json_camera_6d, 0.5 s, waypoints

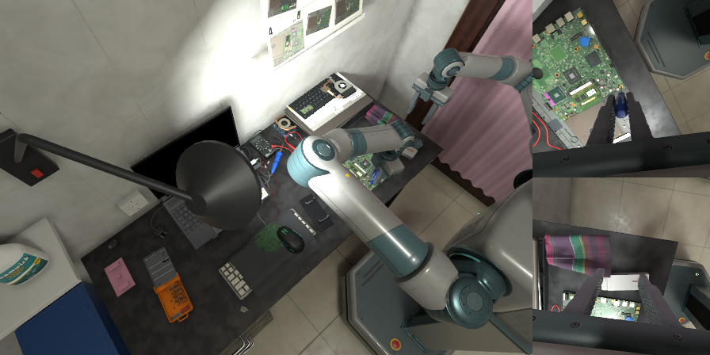R 596 -244 1211, 5 47 88, 64 66 -39, 60. L 400 1 1130, 5 48 88, 31 83 -47, 19. Base. Camera 1131, -5 -47 -88
{"right": {"position": [0.596, -0.244, 1.211], "rotation": [0.767, -0.584, 0.265, 0.639, 0.662, -0.392], "gripper": 0.060}, "left": {"position": [0.400, 0.001, 1.130], "rotation": [0.950, -0.294, 0.104, 0.307, 0.828, -0.469], "gripper": 0.019}, "base": [0.000, 0.000, 0.000]}

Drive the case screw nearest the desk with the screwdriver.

{"right": {"position": [0.595, -0.245, 1.211], "rotation": [0.767, -0.584, 0.265, 0.639, 0.662, -0.393], "gripper": 0.060}, "left": {"position": [0.400, 0.005, 1.133], "rotation": [0.596, 0.692, -0.406, -0.801, 0.543, -0.250], "gripper": 0.000}, "base": [0.000, 0.000, 0.000]}
